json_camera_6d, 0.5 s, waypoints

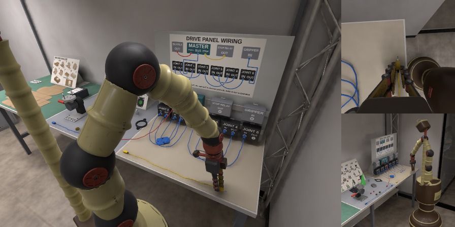R 210 323 784, 20 87 45, -47 49 -73, 13. Base. Camera 736, -3 -84 -54
{"arm": {"position": [0.210, 0.323, 0.784], "rotation": [0.859, 0.065, -0.508, -0.472, 0.487, -0.735], "gripper": 0.013}, "base": [0.000, 0.000, 0.000]}

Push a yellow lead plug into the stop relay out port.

{"arm": {"position": [0.223, 0.197, 0.829], "rotation": [0.975, -0.201, -0.092, 0.031, 0.537, -0.843], "gripper": 0.000}, "base": [0.000, 0.000, 0.000]}
